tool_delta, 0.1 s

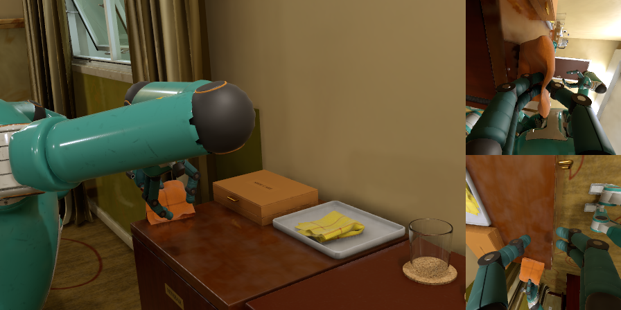R -139 366 1015, 13 95 28, -82 26 -51, 40, tips 0 -29 146, 12 28 147, -12 28 147. L -233 451 1381, 54 20 -82, 12 -98 -16, 0, tips 0 9 147, 12 -8 148, -12 -8 148. Base. Camera 520, -2 26 97, 100 7 0

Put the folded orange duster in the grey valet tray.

R500500500500500500501t500500500i500500500m500500500 L501531503508510497500t500485492i500512495m500513494 B500500500
